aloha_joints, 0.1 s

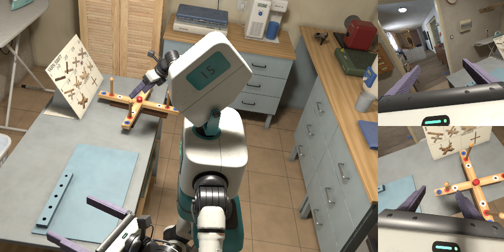R joints 107 106 -71 137 -92 93 63, 348 -443 235, 54 -15 -83, -50 -84 -18, 90. L joints -6 56 64 123 -77 69 -16, 417 404 406, 90 -43 -7, -44 -89 -10, 128. Torso joints 354. Base. Camera 223 953 1151, -7 -79 -61, -99 -1 13
[-0.096, 0.975, 1.114, 2.154, -1.351, 1.199, -0.276, 1.00, 1.859, 1.854, -1.230, 2.388, -1.601, 1.629, 1.092, 0.71, 0.354, 0.000, 0.000, 0.000]

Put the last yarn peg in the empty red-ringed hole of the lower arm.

done
